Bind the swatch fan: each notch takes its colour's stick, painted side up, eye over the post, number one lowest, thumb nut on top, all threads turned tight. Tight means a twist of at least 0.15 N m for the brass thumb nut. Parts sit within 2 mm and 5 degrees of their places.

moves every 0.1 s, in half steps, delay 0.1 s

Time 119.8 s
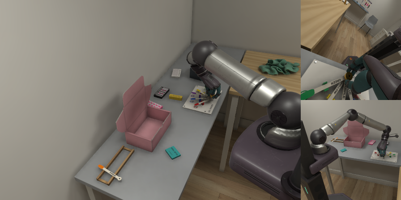C536 R577696525503600502571499429017t515529624i524563625m506561624r490543556l478542551e551603464

R500498498498550502500
R502498498498526502500t504518495i498489497m500496499
Rt504515496i498491497m500497499
hold
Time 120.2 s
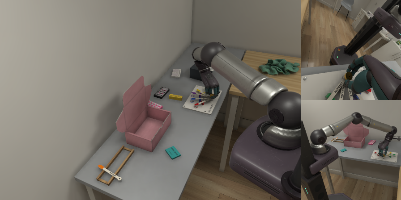C536 R577696525503600500540499409017t515529624i524563625m506561625r490543556l478542551e559607470

hold
hold
Rt501508498i499495498m500499499
Rt499500500i501500500m500500501
Rt500498500i500502500m500502500
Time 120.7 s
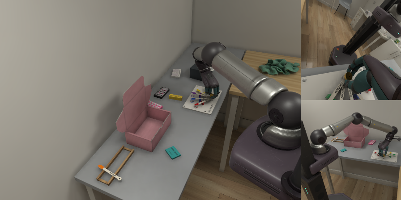C536 R577696525503600500539498408020t515527625i524564625m506561625r490543556l478542551e560607470

Rt500496500i500504500m500504500
Rt500493500i500508500m500511500r500499502l500499501
Rt500493500i500507500r500497503l501497503
Rt500497500r500498506l501498505
Rr500499504l501499503
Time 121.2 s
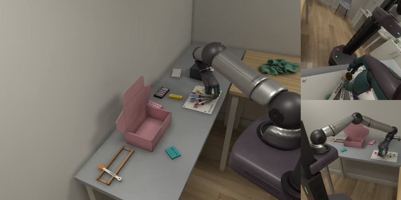C536 R577696525503600500539498408034t515521625i524570625m506570625r490542558l478540552e560607470

Rr500500503l500500502
Rt500501500r500500502l500500502
R500498500500492500500r500500502
R500498498500476500500r500500502
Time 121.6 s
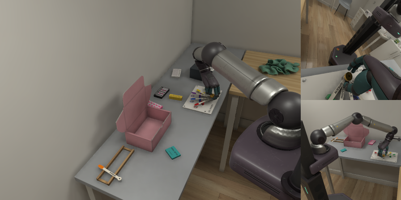C536 R577696525503600500539498408036t515521624i524572625m506572625r490540562l478539556e560607470

R502496498500448502500r500500502l501500502
R502494498500414502500r500500502
R504494497501384504500r500500502
R504494497499366504500l500500501
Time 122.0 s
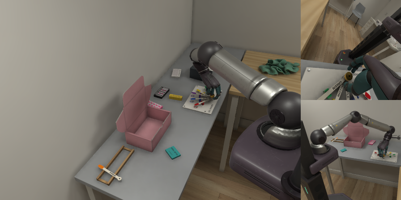C536 R577695525502600501564499423036t515521624i524572625m506572625r490541565l479539559e555605467

R504494497498356502500
R504494497498352500500
R502494498500350498500
R502496498500350498500
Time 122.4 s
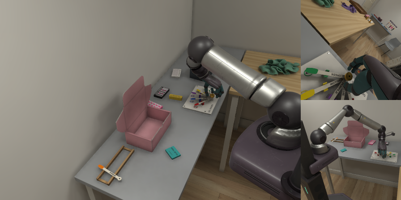C536 R577695525499600500599501489036t515521624i524572625m506572625r490541566l479539559e543594455

R502498498502350498500e505418454
R502498498502352500500
R499500496500350500500
R499498496500350502500
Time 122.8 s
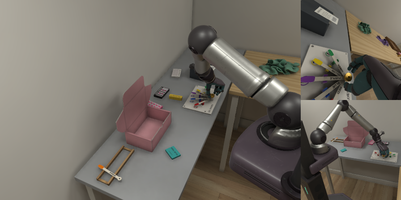C536 R578695526500600499570501571036t515521624i524572625m506572625r490541566l479539559e545578447

R499498496500350502500
R500498498500352502500
R498498498503356504500e679452572
R498496498503362504500e678472566
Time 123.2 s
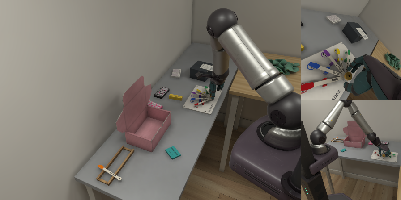C536 R578695526501600498508502600036t515521624i524572625m506572625r490541566l479539559e559570453

R498494500503366506500e643494554
R498494500501364504500
R502496498498360502500e566540546
R505500493498356500500e532560549
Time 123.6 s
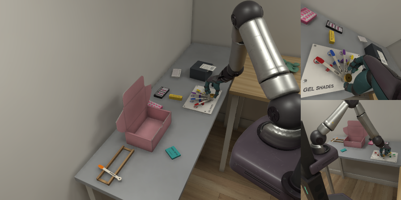C536 R577695527500600501439500579036t515521624i524572625m506572625r490541566l479539559e582567462

R509500492496354501500
R507500493496352501500
R507500495498352498500
R507500495498352498500
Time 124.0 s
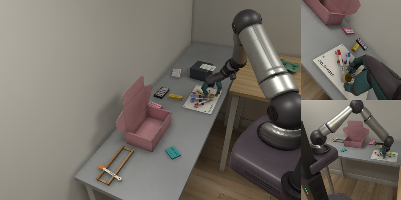C536 R576695526500600500401500512036t515521625i524572625m506572625r490540566l479539559e586577469

R505500495498352498500
R503500495498352500500
R504500497498354500500
R504500497498356500500
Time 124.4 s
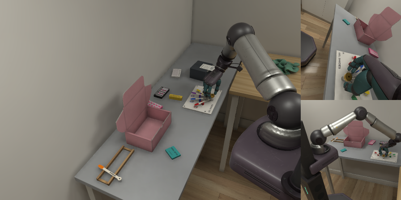C536 R577695526500600500423500436036t515521625i524572625m506572625r490540566l479539559e584591475

R502502498498366500500
R499502496500390500500
R497502496500418500500e445534490
R500500498500452498500
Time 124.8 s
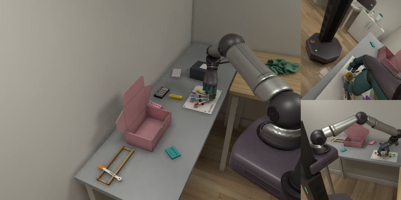C536 R577696526500600500482500402036t515521625i524572625m506572625r490540566l479539559e577602477

hold
hold
R500498498500498500500
hold
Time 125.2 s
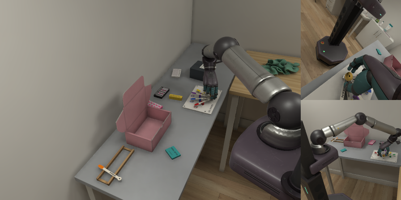C536 R577696526501600500497500400036t515521625i524572625m506572625r490540566l479539559e572604476

hold
Rt500505500i500495500m500495500
R502498498500500502500
Rt500505500m501495500
Rt500505500i500495500m501495500
Rt500505500m500495500
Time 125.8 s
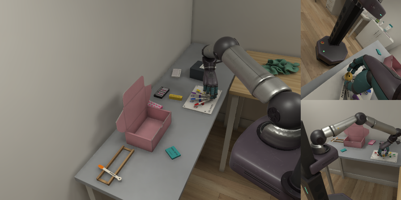C536 R577696526500600500497500400027t515526625i524567625m506568625r490540566l479539559e572604476

Rt499500500i500495500m500495500
Rt500499500i500498500m500495500
R500500498500502500500t500502500i500499500m500499500
R500500500500516500500t501511497i499497499m500497498r500500499
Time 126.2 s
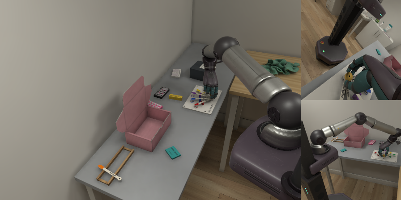C536 R577696526500600500497500400022t515526625i524564626m507562626r490540566l479539559e573604476

R500500500500536500500t502519495i499493498m499494497r500500497l501500497
R502500500500570500500
R502498498500600500500i498491497m500493497r500500497
R502498498500626500500t503516495m500493497r500500497l501500497
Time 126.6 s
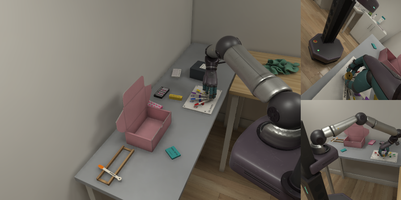C536 R577696526500600500475500403018t514530624i524564625m506562625r490540563l479539557e575604476

R502498498500640500500t503518494i498490497m500492497
R502498500500646500500t504521493r500500497e532418484
R504498499500648500500t504522493i499489497m500492497r500500497l500500498
R504498497500648500500
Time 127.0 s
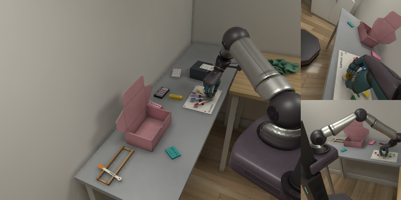C536 R577696526500600500417500444017t514530624i524563625m506561625r490540560l480539554e580595476

R504498497500650500500r500501497l500501498
R503498495500650500500
R501498496500650500500
R501498496500650500500
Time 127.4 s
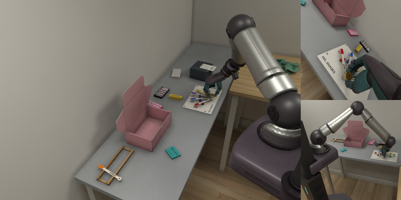C536 R577696527500600500402500521017t514530624i525563625m507561625r491541557l479540552e581581471

R501498496500648498500t505522493r499501499l500501499
R501498494500648498500
R501498494500648498500
R500498492500650498500
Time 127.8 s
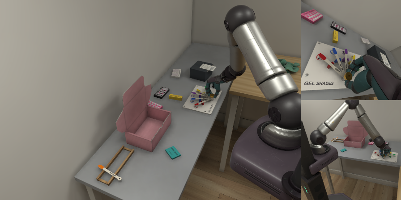C536 R578696527500600500447500585017t515528625i525562625m507560624r490542556l479541551e576571463

R500498492500650498500
R498498492500650498500
R497498493500648500500e365550432
R497498494500648500500e388560448
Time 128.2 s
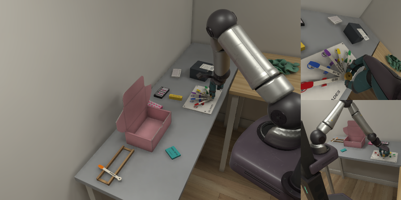C536 R578696526500600499524501597017t515529625i525562625m507560625r490542556l479541551e559571453

R495498495502648500500e417566471
R495498497502648498500t505524492i497490496m499494497r500501499l500501500
R495500497500648498500
R496500499500650498500
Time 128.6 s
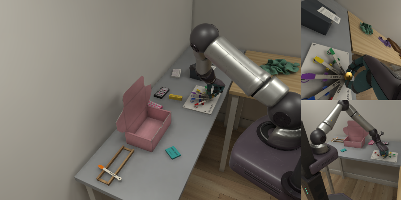C536 R578696525499600500586501550017t514529625i524562625m506560625r490542556l478542551e544580448

R496498499500650500500
R496498499498648500500
R496500501498648500500
R498500500498646500500
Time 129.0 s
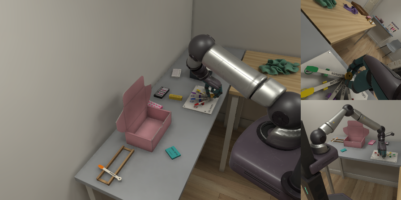C536 R577696525499600501593501463017t515530624i523564625m506561625r490543556l478542551e546596458

R500498500498638500500t505521493i498488496m500492497
R500498500498614500500
R502498500498586500500
R502498500498552500500
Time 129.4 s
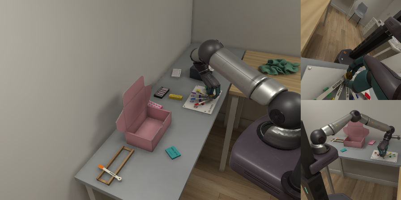C536 R577696525500600501551501414017t516530624i523564625m506561625r490543556l478542551e558604469

hold
hold
hold
hold
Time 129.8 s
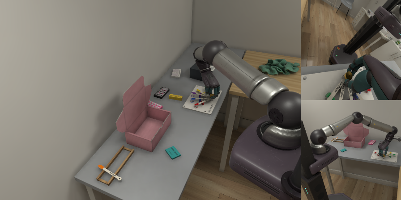C536 R577696525500600500541500409017t516530624i523564625m506561625r490543556l478542551e560605471

hold
Rt501511497i499493498m500496499
Rt501500500i500499500m500499500
Rt500498500i500502500m500502500
Rt500496500i500504500m500504500
Rt500492500i500509500m500510500r500499502l500499501
Rm500511500r500498506l501497503
Rt500496500i500504500m500507500r500499504l500499504
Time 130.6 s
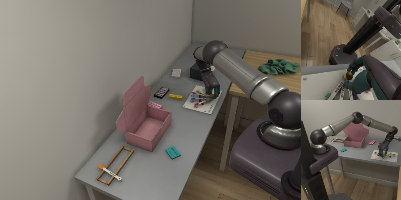C536 R577696526500600500541500409027t516525625i523568625m506565625r490542556l478542551e561605471

Rr500499503l500499503
Ri500499500r500499505l500501504
Rr500499505l501499505
R500498498500492500500l501499504
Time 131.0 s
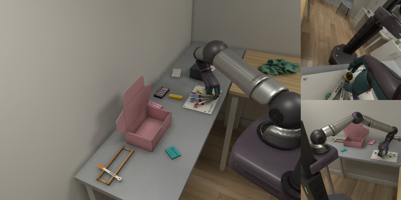C536 R577696526500600500541500409037t516521625i523573625m506573625r490540561l478540555e561606471

R502498498500478500500r500500502
R502496498500448500500
R502494498500414500500
R502494498500386500500
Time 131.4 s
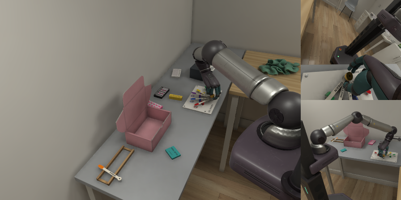C536 R577696526500600500550500413036t516521625i523572625m506573625r490540566l479539559e559605470

R502494498500368500500
R504494497500358500500
R504494497500352498500
R504496497500352498500e461418422
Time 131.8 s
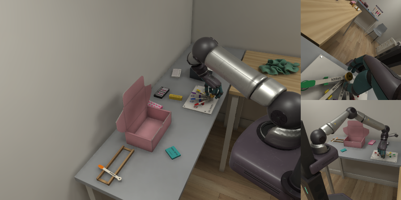C536 R577695526499600500592501461036t516521625i523572625m506573625r490540566l479539559e547596459

R502496498502350498500
R501498496502352500500
R499498496500352500500
R499498496500352500500
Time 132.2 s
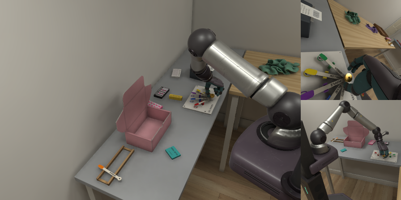C536 R578695526499600499588501548036t516521625i523572625m506573625r490540566l479539559e544580447

R500498498500352500500
R499500496502352502500
R499500496502352502500e640446563
R498498498503352504500e662458569
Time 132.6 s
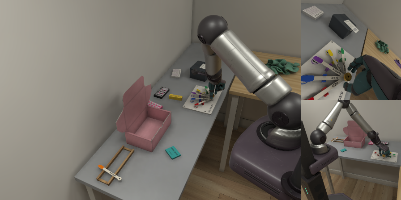C536 R578695526501600498537501593036t516521625i523572625m506573625r490540566l479539559e553573450

R498496498501354504500e663476566
R498496498501356504500
R500496498501356504500
R501498496498354502500
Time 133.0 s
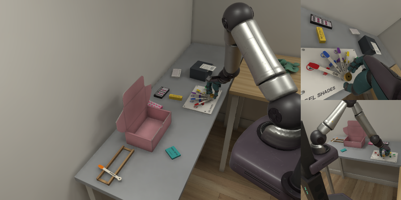C536 R578695527501600500460501592036t516521625i523572625m506573625r490540566l479539559e576568460

R505500495498352502500
R507500493496352501500
R509500494496354501500
R507500495498354498500
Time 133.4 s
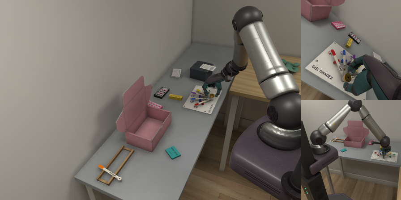C536 R577695527500600501407500536036t516521625i523572625m506573625r490540566l479539559e586575468

R507500497498354498500
R504500497498352500500
R504500497498354500500
R501500496498356500500
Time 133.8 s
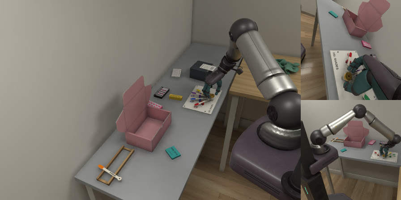C536 R577695526500600501414500449036t516521625i523572625m506573625r490540566l479539559e584592476

R501502496500358500500
R499502496500372500500
R500502498500398500500e444548494
R500500498500430498500
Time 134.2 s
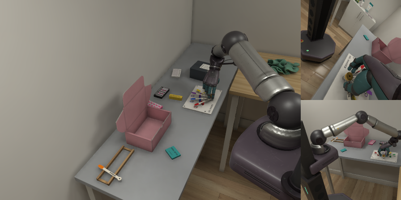C536 R577695526499600501465500406036t516521625i523572625m506573625r490540566l479539559e579600477

R500500498500460498500
hold
hold
hold
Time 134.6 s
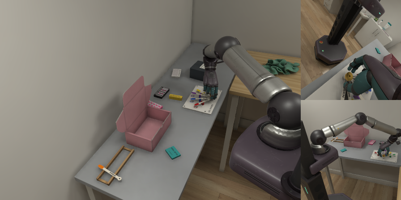C536 R577696526500600500495500400036t516521625i523572625m506573625r490540566l479539559e573604476

hold
Rt499506500i500495500m500496500
R500498498m500495500
Ri500495500
Rt500505500i500495500m500495500
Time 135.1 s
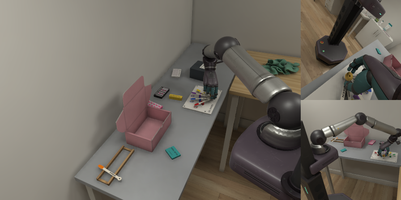C536 R577696526500600500495500400029t515525625i523569626m506570625r490540566l479539559e573604476

Rt500505500i500495500m500495500
Rt500505500i500495500m500495500
Rt500500499i500499500m500495500
R500500498500502500500t501505498i500497499m500499499
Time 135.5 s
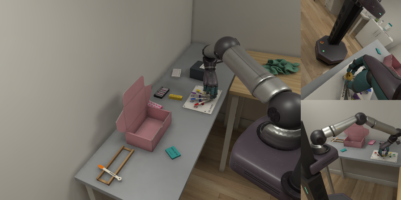C536 R577696526500600500495500400021t515528625i524565626m506564625r490540566l479539559e573604476

R500500498500516500500t501514496i499493498m500496498r500501498l500500499
R500500498500536500500t502521494i499489497m500493497r500500497l501500497
R502498498500570500500t502517496i499491498m500494498
R502498498500602500500r500500497
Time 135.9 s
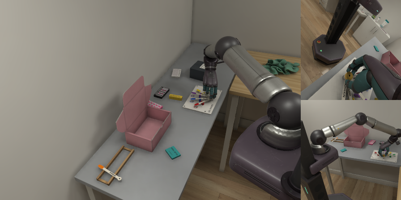C536 R577696526500600500485500401018t514530624i524564626m506563625r490540564l479539557e574604476

R502498498500626500500t504518495i498491497m500494498r500500497l501500498
R502498498500640502500t504520493i498490496m500493497l500500498
R502498498500646502500t505522492i497489496m500492496r500500497l500500498
R502498498500648502500l500500498
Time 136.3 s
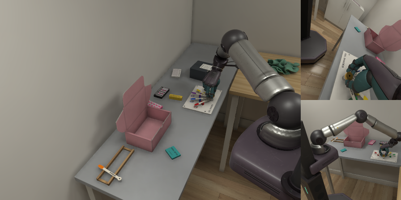C536 R577696526500600500428500431018t513530624i525563625m506562625r490540561l479539555e580598476

R502498498500648500500r500501497l500501498
R502498498500650500500m499493497l500501498e503410463
R502498498500650500500
R502498498500650500500t504522493r499501499l500501499
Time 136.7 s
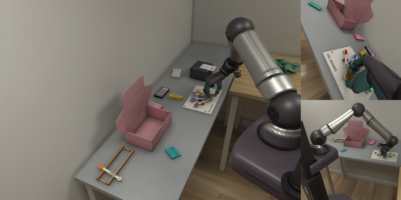C536 R578696526500600500401500513017t515530624i523564625m506561624r490541558l479540552e582581471

R501498496500650500500
R501498496500648500500
R501498496500648498500m500496498r500501499l500501499
R501498494500648498500e409472440
